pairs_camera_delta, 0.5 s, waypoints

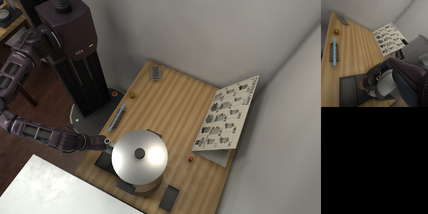R -261 169 989, -6 47 88, 95 -24 19, 18, tips 12 18 104, 13 60 105, 5 36 59, -8 34 53, -18 33 48. Base. Camera 1152, 5 -47 -88

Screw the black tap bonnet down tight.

position x=-1 y=+1 z=-1 rotation rx=-2.2 ry=+21.9 rz=+40.6 grip=-15 thumb thumb_x=+3 thumb_y=+19 thumb_z=-5 index index_x=+2 index_y=-20 index_z=-6 middle middle_x=+0 middle_y=+0 middle_z=-4 ring ring_x=+0 ring_y=+0 ring_z=-3 little little_x=+1 little_y=+0 little_z=-3 | base forward=+0 left=+0 turn_left=+0.0
